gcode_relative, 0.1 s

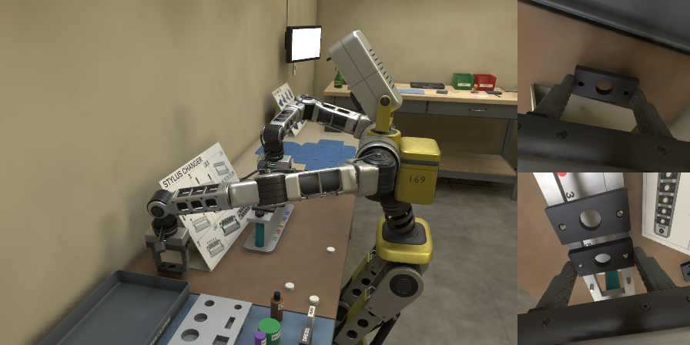R 387 -25 132, 0 -17 -98, 100 1 0, 73. L 584 394 37, 1 -17 -98, 100 6 0, 73. Base. Camera 63 1332 707, 26 -90 -35, -96 -27 0

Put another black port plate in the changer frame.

T1 G91 G1 X0.0 Y0.0 Z0.0 A0.0 B0.0 C0.0 S62.9
T2 G91 G1 X0.0 Y0.5 Z1.6 A0.0 B0.0 C0.0 S62.8
